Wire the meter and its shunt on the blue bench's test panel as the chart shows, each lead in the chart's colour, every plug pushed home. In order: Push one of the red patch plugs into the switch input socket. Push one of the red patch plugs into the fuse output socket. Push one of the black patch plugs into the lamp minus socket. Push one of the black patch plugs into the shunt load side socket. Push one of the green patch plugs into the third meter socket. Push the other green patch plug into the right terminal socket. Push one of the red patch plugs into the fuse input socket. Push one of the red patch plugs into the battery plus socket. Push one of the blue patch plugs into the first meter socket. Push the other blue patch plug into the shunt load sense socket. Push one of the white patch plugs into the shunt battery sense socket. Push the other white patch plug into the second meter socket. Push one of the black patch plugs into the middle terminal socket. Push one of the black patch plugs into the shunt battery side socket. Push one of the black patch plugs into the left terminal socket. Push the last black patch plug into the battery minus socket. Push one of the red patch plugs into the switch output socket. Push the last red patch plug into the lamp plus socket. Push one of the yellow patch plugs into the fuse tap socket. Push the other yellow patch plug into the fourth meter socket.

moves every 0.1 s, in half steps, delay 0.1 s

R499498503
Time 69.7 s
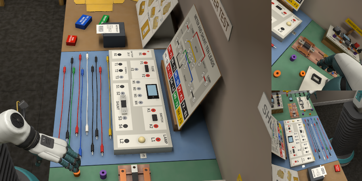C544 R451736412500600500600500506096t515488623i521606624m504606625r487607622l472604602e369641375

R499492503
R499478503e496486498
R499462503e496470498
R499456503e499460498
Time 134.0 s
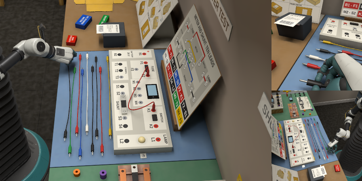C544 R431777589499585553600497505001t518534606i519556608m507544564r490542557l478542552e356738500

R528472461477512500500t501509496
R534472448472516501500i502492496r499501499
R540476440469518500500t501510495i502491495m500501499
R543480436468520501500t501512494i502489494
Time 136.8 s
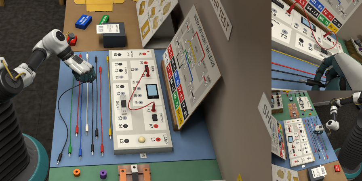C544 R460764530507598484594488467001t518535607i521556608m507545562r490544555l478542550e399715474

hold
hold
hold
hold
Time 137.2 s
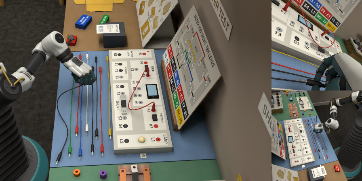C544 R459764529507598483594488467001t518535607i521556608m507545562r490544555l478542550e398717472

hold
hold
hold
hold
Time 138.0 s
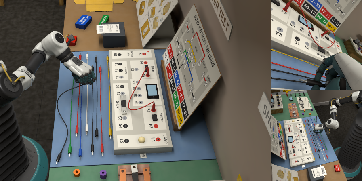C544 R459764529507598483594487467001t518535607i521556608m507545562r490544555l478542550e399715471

hold
R501496502
R511484491493504500500
R525470480485510502500
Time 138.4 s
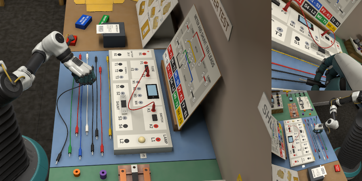C544 R460764529507598483594487467001t519535607i521556608m507545563r490544555l478542550e399715471

R540452466476518503500
R551440454470522505500
R557438444465524505500
R561440439466526507500t502512493i500490494
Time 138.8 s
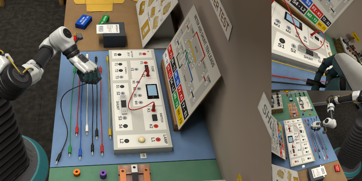C544 R466756521503595469590484460001t519535607i521556608m507545563r490544555l478542550e410705472

R565450427469526507500t502513492i500489493
R570458419472526508500t503515491i501487492
R571470409476524508500t502517490i501486491
R567484407481522507500t502518489i501484489
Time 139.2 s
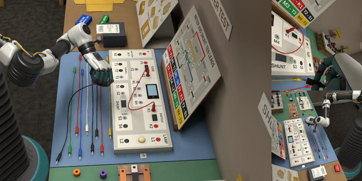C544 R479746507492587451583479449000t520535606i521556608m507545563r490544555l478542550e420693475

R564490399485518507500t502518489
R556500397490516506500
R551506393492512505500
R542520394499510506500
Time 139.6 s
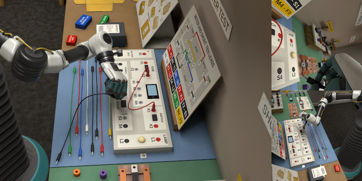C544 R492744487480580444576477440000t521536606i519556608m507545563r490544555l478542550e423689476

R531542398506506506500
R520560407513500506500
R505572424518496506500
R498568440518494503500
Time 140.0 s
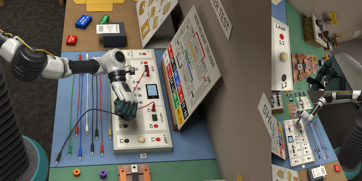C544 R499752467473581448574483435000t521536606i519556608m507545563r490544555l478542550e423690476

R494554457515494502500
R492538472510496501500
R492528484
R491524494502498499500t500514492i503487492
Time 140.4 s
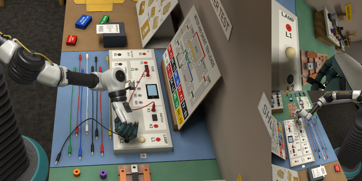C544 R500764457472585455576491436000t521536606i519556608m507545563r490544555l478542550e421691474

R491520496t499509495i502491495m500500499
R490512495t499508496i502492496
R491506496
hold
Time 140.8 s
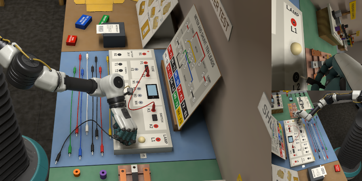C544 R499769456473585456577492436000t520535606i520556608m507545562r490544555l478542550e419696475

R497496502
hold
hold
hold
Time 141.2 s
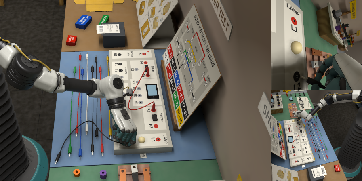C544 R499769455473586456577492437000t520535606i520556608m507545562r490544555l478542550e418697475

R500490507496494512500
R503488512493488523500t500510495i501490494m500500501
R502492515494490520500t500509495
R498496513t500508496i500491495
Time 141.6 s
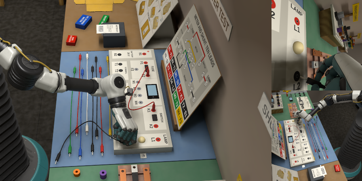C544 R499768456469583453580496440000t520535606i520556608m507545562r490544555l478542550e419700477

R497500507
R497502502
R498502504
R499500506498500501500t501510495
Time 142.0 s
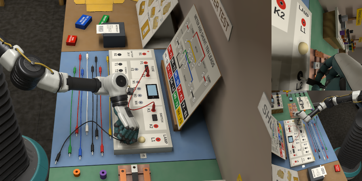C544 R499769457466580451581498441001t518535606i519556608m507545563r490544555l478542550e419704481

R501498509496500500500t502512494i502490494
R503496512t502513493i502488492
R504494514494502501500t503515492i502486491
R506490513491502501500t502514493i500487492
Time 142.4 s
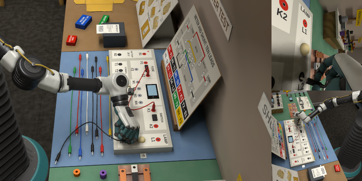C544 R500769459466580450581498441000t518535606i521556608m507545563r490544555l478542550e419706484

R505492516489500502500t502509495i500491495m500500499
R506492517489498502500t502510495
R505496516489498502500t502512494i501489494
R504498514489498502500t502514493i503488493
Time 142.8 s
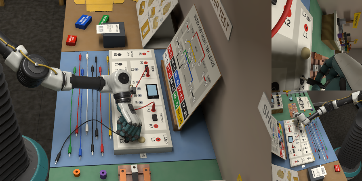C544 R502768461465576446581495441000t519535606i519556608m507545562r490544555l478542550e420711491

R502498511t502516491i502485490m500500501
R500496507t502515492i499486491
R498496504497500499500t502512494i502489494
Rt501508496i501492496
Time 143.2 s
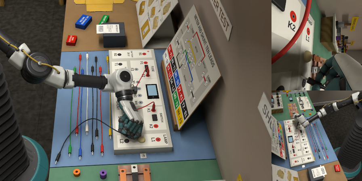C544 R503768463464573442581493442000t519536606i519556608m507545562r490544555l478542550e421713497

hold
Rt502508496i499492495
hold
hold
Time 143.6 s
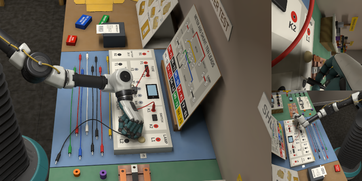C544 R503768463465573441581493442001t518535606i519556608m507545563r490544555l478542550e422713498

hold
hold
R496484500
R494474499
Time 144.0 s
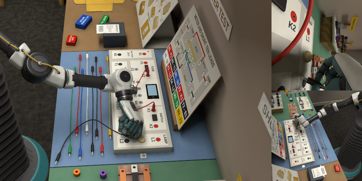C544 R503768463465573441581493442001t519535606i520556608m507545563r490544555l478542550e422713498

R488478489500504500500
R482492478498506501500
R478502472499508503500
R479504473499510503500
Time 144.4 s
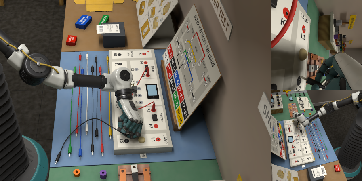C544 R502766461463573442580493441001t520535606i520556608m507545563r490544555l478542550e421712494

R482506478
R485510488
R490506495
R493500500
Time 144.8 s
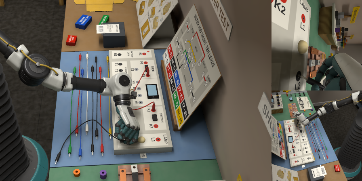C544 R499768456460572443577494437001t520535606i520556608m507545563r490544555l478542550e421712493

Rt501510495i501490494
Rt501512494i501489493
Rt501514493i502487492
R498496504499498503500t502517491i502485490
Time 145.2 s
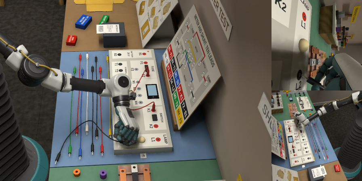C544 R499768456460572443577494437000t519535606i520556608m507545563r490544555l478542550e420712492

R498496508499492510500t502518490i502483488
R499496510498492513500t502514493i503487491
R498500508500494507500
R497504507t502516492i503485490
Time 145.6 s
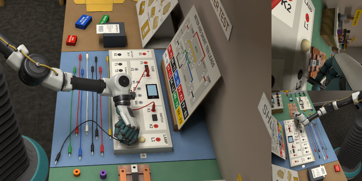C544 R499768457458570442580497440000t519536606i519556608m507545563r490544555l478542550e421712494

R499502506t502517491i504483489
R500498507
R501494509499500498500t502515492i503485490
R502494511500500496500t503516491i504484489
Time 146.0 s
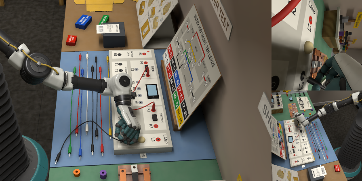C544 R500769458458570442581498441000t519536606i519556608m507545563r490544555l478542550e421713496

R504492514t503517490i504483488
R506492517501500494500
R507492519500498493500
R510496520500498493500
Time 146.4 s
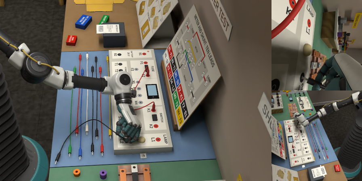C544 R501768459460571442580496441000t518536606i519556608m507545563r490544555l478542550e422713497

R510498520501498494500
R507500519501498494500
R504500514t502519488
hold
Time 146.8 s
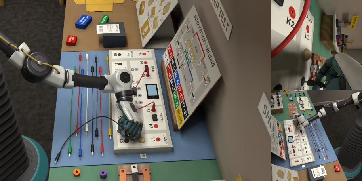C544 R503768462464572441581493442001t518535606i519556608m507545563r490544555l478542550e422713498

R499500506
hold
hold
hold
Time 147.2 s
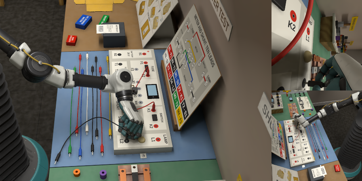C544 R503768463464573441581493442000t516535606i518556608m507545563r490544555l478542550e422713499

hold
hold
hold
hold
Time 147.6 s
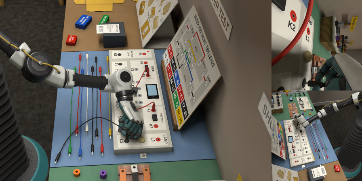C544 R503768463464573441581493442000t516535606i518556608m507545563r490544555l478542550e422713499

hold
R496502505495500496500
R494506506491500494500t505526482i506476481r500499501l501500501
R495508508490500492500t506528479i507474478
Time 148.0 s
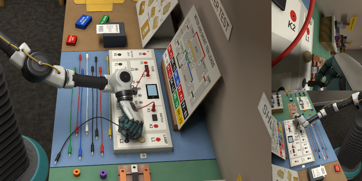C544 R503768463465572440581490442000t516535606i518556608m507545563r490544555l478542550e422714499

R496508505492498491500t506529478i507473477
R497508507494496490500
R496514505494490490500
R496518505496480493500
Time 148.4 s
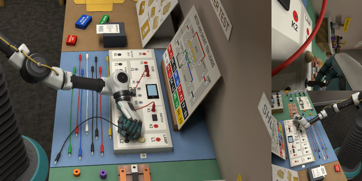C544 R503770463470570435581483444000t516536606i518557609m507545563r490543556l478542551e420716500

R495522503497470495500
R495524503501466497500
R496526500502464499500
R497520502500466500500
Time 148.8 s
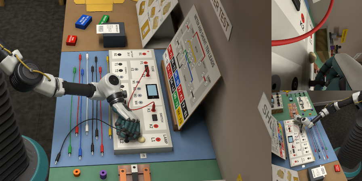C544 R503772463486570430589478461000t514538605i518558609m507545563r490543556l478542551e414716490

R497520502501468502500
R497520502501480502500
Rt508526481i507470475
hold
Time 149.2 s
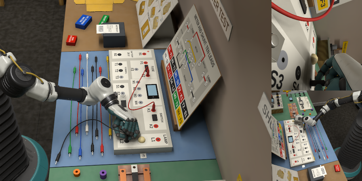C544 R503772463499569428595478477000t513539604i518559610m507545563r490543556l478542551e411712479

hold
hold
hold
hold
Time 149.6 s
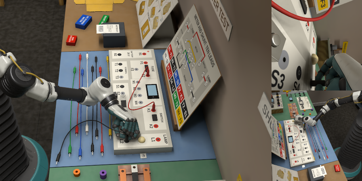C544 R503772463499569428595478477000t513539604i518559610m507545563r490543556l478542551e411712479

hold
hold
hold
hold
